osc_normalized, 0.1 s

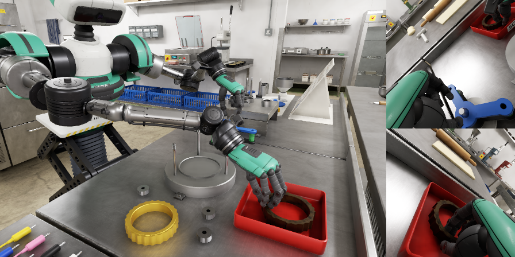R 772 -28 25, 26 0 -97, 97 0 26, 12, tips 14 30 125, 21 58 126, 8 57 125, -12 62 121, -28 53 109. L 535 238 120, 6 -2 -100, -100 4 -6, 20, tips 15 -22 125, 15 -71 126, 7 -43 74, -10 -40 66, -21 -39 60. Base. Camera 905 -505 369, -55 76 -35, 81 58 0

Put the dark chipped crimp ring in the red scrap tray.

[0.000, 0.000, 0.017, 0.000, 0.000, 0.000, 0.57, 0.000, -0.021, 0.002, 0.000, 0.031, 0.002, -0.003, 0.029, 0.005, 0.002, 0.023, 0.000, -0.003, 0.036, 0.000, 0.000, 0.000, 0.000, 0.000, 0.000, 0.000, 0.58, 0.000, 0.000, 0.000, 0.000, 0.000, 0.000, 0.000, 0.000, 0.000, 0.000, 0.000, 0.000, 0.000, 0.000, 0.000, 0.000, 0.000, 0.000]
